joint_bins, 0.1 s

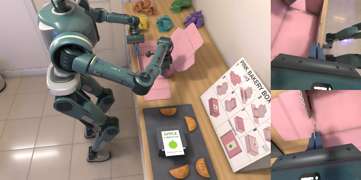R joints 70 26 -78 88 71 -91 64, 493 -101 50, 2 -1 -100, 9 100 0, 2. L joints 29 45 -42 114 85 -72 130, 376 91 55, -5 -69 -72, -100 8 -1, 3. Torso joints 375. Base. Camera 194 -968 917, 10 66 -74, 98 -18 -3

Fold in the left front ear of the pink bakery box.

125 133 125 143 113 134 139 0 128 128 128 128 128 128 128 0 128 128 128 128
